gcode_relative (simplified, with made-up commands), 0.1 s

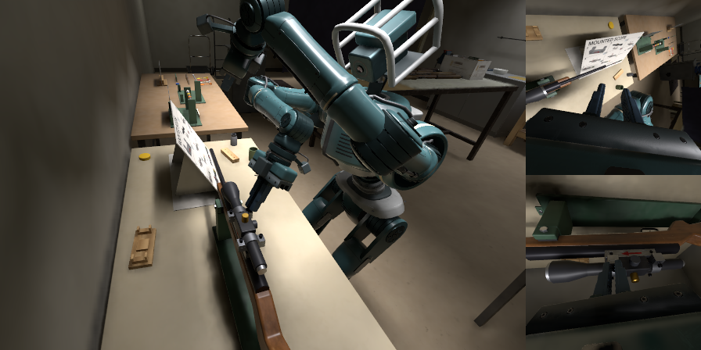R 462 181 232, 50 16 -85, -29 96 1, 8. L 475 -5 476, 12 -70 -71, -51 -65 56, 30. Base. Camera 622 625 629, -31 -77 -55, -94 33 7

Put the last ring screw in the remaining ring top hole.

T1 G91 G1 X0.0 Y0.0 Z0.0 A0.0 B0.0 C0.0 S0.4
